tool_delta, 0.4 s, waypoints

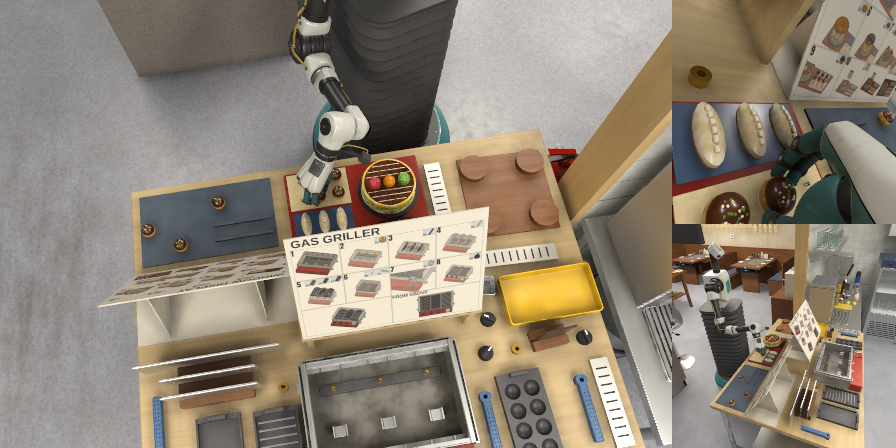R -77 1497 685, 0 100 -1, -59 -1 -81, 27, tips 15 25 124, 24 67 125, 6 68 125, -10 43 56, -22 42 51. Base. Camera 1538, -2 93 37, 100 2 0

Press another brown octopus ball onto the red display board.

R501500498501499500485t504530490i498485496m499485495r500500500l501498501 B500500500
